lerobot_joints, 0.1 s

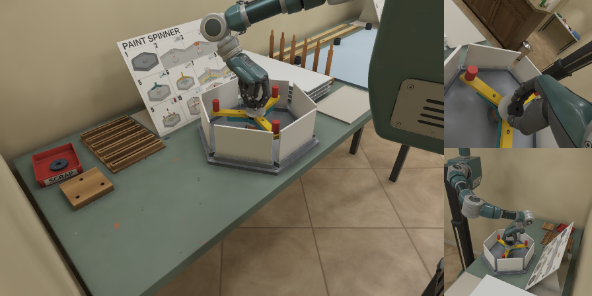R joints 71 49 -92 78 98 -104 -154, 452 -295 106, -1 1 -100, -100 -6 1, 25, tips 15 25 125, 24 64 125, 6 66 125, -10 43 56, -22 41 51. Torso joints 859. Base. Camera 70 386 529, 47 -64 -60, -82 -56 -5
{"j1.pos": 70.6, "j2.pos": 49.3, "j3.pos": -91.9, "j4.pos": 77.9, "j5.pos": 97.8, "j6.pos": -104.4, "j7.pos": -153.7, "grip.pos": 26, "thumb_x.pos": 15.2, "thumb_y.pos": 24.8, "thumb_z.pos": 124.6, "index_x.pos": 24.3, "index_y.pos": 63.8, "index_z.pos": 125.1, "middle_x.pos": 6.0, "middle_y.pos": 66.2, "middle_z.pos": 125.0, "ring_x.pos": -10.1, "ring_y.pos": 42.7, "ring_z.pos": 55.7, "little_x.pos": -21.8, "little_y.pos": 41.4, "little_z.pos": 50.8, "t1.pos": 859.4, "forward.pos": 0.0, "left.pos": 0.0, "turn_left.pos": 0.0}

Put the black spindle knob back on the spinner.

{"j1.pos": 68.0, "j2.pos": 53.6, "j3.pos": -88.2, "j4.pos": 75.5, "j5.pos": 108.4, "j6.pos": -97.0, "j7.pos": -135.2, "grip.pos": 11, "thumb_x.pos": 17.4, "thumb_y.pos": 54.9, "thumb_z.pos": 114.5, "index_x.pos": 22.2, "index_y.pos": 51.9, "index_z.pos": 121.1, "middle_x.pos": 5.7, "middle_y.pos": 49.7, "middle_z.pos": 118.2, "ring_x.pos": -10.0, "ring_y.pos": 42.8, "ring_z.pos": 55.5, "little_x.pos": -21.4, "little_y.pos": 41.4, "little_z.pos": 50.8, "t1.pos": 859.5, "forward.pos": 0.2, "left.pos": 0.0, "turn_left.pos": 0.0}
